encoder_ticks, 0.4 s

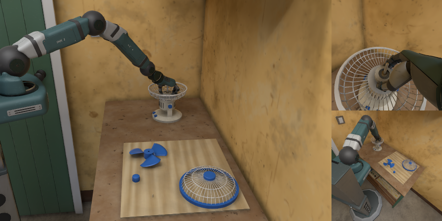R joints -8 66 72 -4 41, 794 132 147, 20 43 -88, 91 -41 1, 51, tips 14 14 124, 24 80 126, 7 79 125. Torso joints 778. Base. Camera -32 -1189 777, 47 77 -43, 85 -52 1
1961,2804,2867,2004,2519,51,14,14,124,24,80,126,7,79,125,778,0,0,2048

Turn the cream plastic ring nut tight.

1940,2833,2729,2198,1992,53,14,13,124,24,82,126,7,80,125,778,0,0,2048
